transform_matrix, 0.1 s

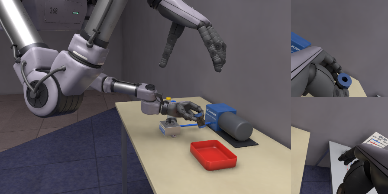R 505 -196 1279, 0 0 -100, 100 0 0, 96, tips 15 -12 123, 26 105 124, 5 106 125, -16 106 122, -40 102 103. L 516 229 1001, 78 -57 -27, -62 -77 -17, 25, tips 15 -25 124, 22 -65 125, 5 -65 125, -12 -43 56, -28 -40 51. Base. Camera 548 -719 1354, -25 93 -28, 96 27 1
right matrix: -0.003 1.000 0.001 0.505 1.000 0.003 0.004 -0.196 0.004 0.001 -1.000 1.279; gripper: 0.096; thumb: 0.015 -0.012 0.123; index: 0.026 0.105 0.124; middle: 0.005 0.106 0.125; ring: -0.016 0.106 0.122; little: -0.040 0.102 0.103
left matrix: 0.111 -0.617 0.779 0.516 -0.293 -0.769 -0.568 0.229 0.950 -0.165 -0.266 1.001; gripper: 0.025; thumb: 0.015 -0.025 0.124; index: 0.022 -0.065 0.125; middle: 0.005 -0.065 0.125; ring: -0.012 -0.043 0.056; little: -0.028 -0.040 0.051
base: 0.000 0.000 0.000

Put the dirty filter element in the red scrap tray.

left matrix: 0.127 -0.523 0.843 0.542 -0.259 -0.838 -0.481 0.203 0.957 -0.157 -0.242 1.000; gripper: 0.011; thumb: 0.017 -0.042 0.120; index: 0.021 -0.057 0.123; middle: 0.005 -0.058 0.122; little: -0.027 -0.039 0.051
